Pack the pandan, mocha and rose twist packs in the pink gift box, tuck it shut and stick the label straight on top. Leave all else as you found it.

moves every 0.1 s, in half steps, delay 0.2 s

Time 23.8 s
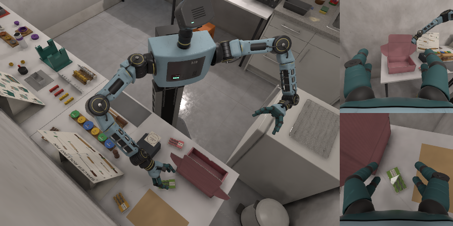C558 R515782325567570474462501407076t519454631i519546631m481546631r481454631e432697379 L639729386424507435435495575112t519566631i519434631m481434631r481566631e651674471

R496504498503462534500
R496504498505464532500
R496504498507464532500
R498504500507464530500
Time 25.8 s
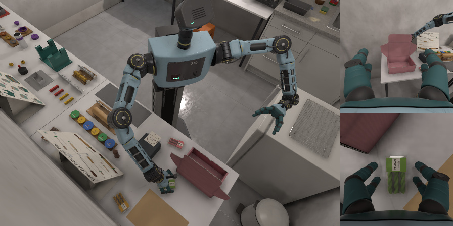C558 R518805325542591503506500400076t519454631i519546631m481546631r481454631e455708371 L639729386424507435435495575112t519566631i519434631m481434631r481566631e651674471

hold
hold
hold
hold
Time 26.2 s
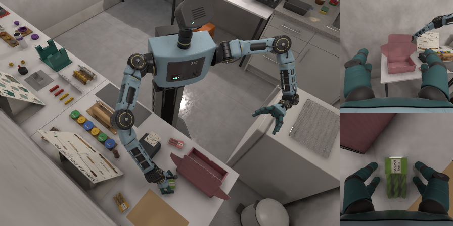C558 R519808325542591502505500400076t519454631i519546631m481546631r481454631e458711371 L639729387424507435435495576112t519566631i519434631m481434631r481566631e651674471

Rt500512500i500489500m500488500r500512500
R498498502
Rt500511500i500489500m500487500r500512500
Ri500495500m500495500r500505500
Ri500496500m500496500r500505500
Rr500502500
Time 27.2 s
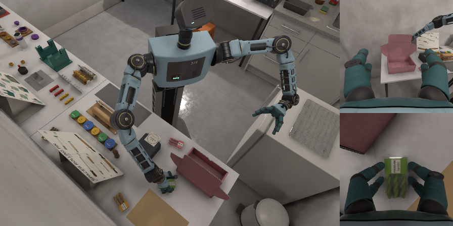C558 R519808325542591502505500400043t519471631i519530631m481533631r481465631e458711371 L639729387424507435435495576112t519566631i519434631m481434631r481566631e651674471

Rt500494501r500504500
R498498502t500498500m500497500r500505500
R498484502i500501500
R498464502m500496500r500506500
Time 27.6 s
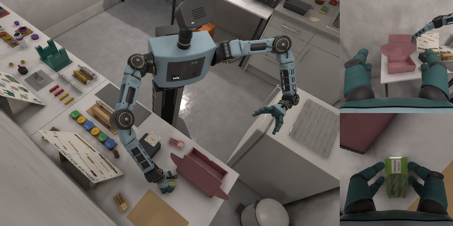C558 R519808325542591502505500400048t519468631i519532631m481534631r481465631e458711371 L639729387424507435435495576112t519566631i519434631m481434631r481566631e651674471

R490432502
R482406502m500494499r500506499
R472384503500500500500r500506499e446418501
R466372509m500493499
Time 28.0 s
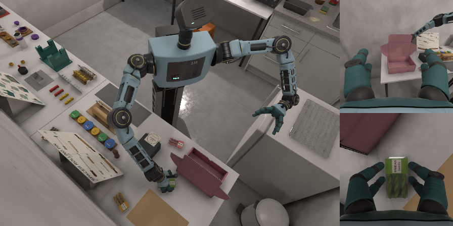C558 R518802325542591502505500400048t519468631i519532631m481535631r481466631e455707371 L639729386424507435435495576112t519566631i519434631m481434631r481566631e651674471

R464368523500502500500r500507499
R465368539m500492499e417432534
R465368551500502500500
R467370557498502500500r500508499
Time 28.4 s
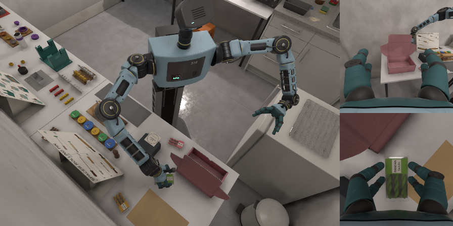C558 R513781327542591501504499400048t519468631i519532631m481535631r481466631e445693372 L639729386424507435435495576112t519566631i519434631m481434631r481566631e651674471

R473374563498504500500m500491499
R484380572498506500500
R508392582500508500500m500490499r500509499
R534406591500510500500
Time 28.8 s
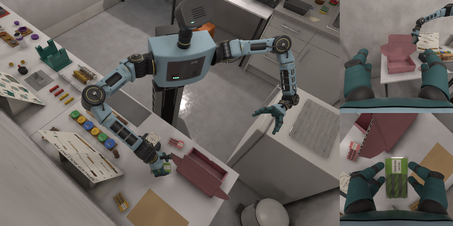C558 R508761336542591498502497400048t519468631i519532631m481534631r481466631e430684380 L639729387424507435435495576112t519566631i519434631m481434631r481566631e651674471

R556422595500514500500m500490499e496464512
R572438598500516500500m500489499
R590462592500520500500r500510498
R604486586500522498500
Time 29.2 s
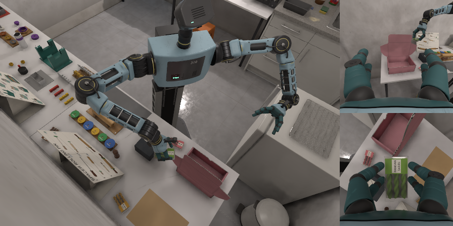C558 R514746350542591494495496400048t519468631i519532631m481534631r481466631e424679386 L639729387424507435435495576112t519566631i519434631m481434631r481566631e651674471

R615508572502526498500m500489498r500511498
R617526558502528498500m500488498
R617548540502530496500e637486435
R616564522502532496500r500512498e643504441
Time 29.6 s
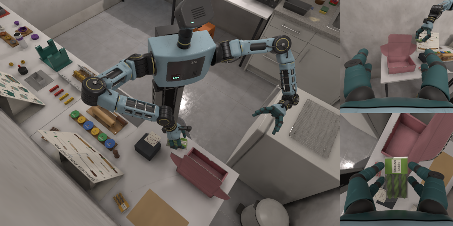C558 R528743361540591489484495401048t519468631i519532631m481534631r481466631e433672380 L639729387424507435435495575112t519566631i519434631m481434631r481566631e651674471

R606578500502534496500e637526451
R590588478502536496500m500487498e623546463
R571594451502536496500r500513498
R553600431502536496500m500487497
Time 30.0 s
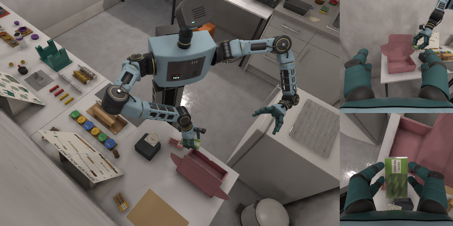C558 R549754365537591483464497407048t519468631i519532631m481534631r481466631e456671370 L639729386424507435435495575112t519566631i519434631m481434631r481566631e651674471

R540602417502536496500m500486497
R532598415500534496500r500514498
R519572438500526498500
R509540466
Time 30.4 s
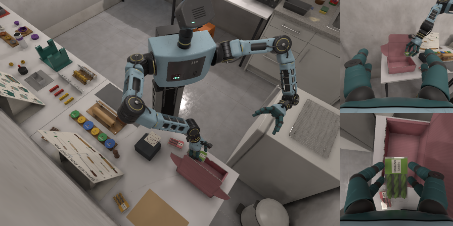C558 R558771354534591478446500416048t519468631i519532631m481533631r481466631e471682367 L639729386424507435435495575112t519566631i519434631m481434631r481566631e651674472

Rm500486497
R498504496r500515497
Rm500485497
Rr500516497
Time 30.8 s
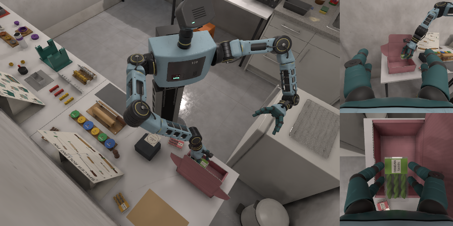C558 R561778348533591475439500421048t519468631i519532631m481533631r481466631e476689367 L639729386424507435435495575112t519566631i519434631m481434631r481566631e651674472

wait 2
Rr500517497
Rm500484497
R496512502
R496542502r500518497
R496572502500500498500
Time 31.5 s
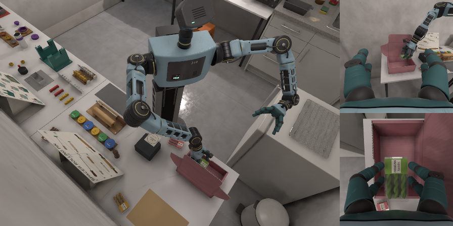C558 R561778348533591475439500421048t519468631i519532631m481533631r481466631e476689367 L639729386424507435435495575112t519566631i519434631m481434631r481566631e651674472

R496588502
R496592500498500498500m500483497r500518496e524556509
R496586502r500519496
R496576502
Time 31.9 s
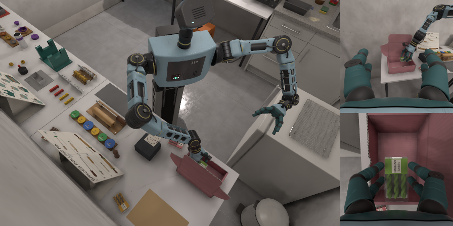C558 R561787348533591475439500421048t519468631i519532631m481533631r481466631e478695367 L639729386424507435435495575112t519566631i519434631m481434631r481566631e651674472

R496564502
R496552502m500482497r500519496
R496544502r500520496
R496534502
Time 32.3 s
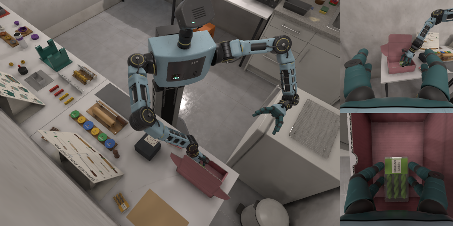C558 R561799347533591474439500421048t519468631i519532631m481533631r481467631e482703369 L639729386424507435435495575112t519566631i519434631m481434631r481566631e651674472

R496522502
Rm500481496
Rr500520496
Rm500480496
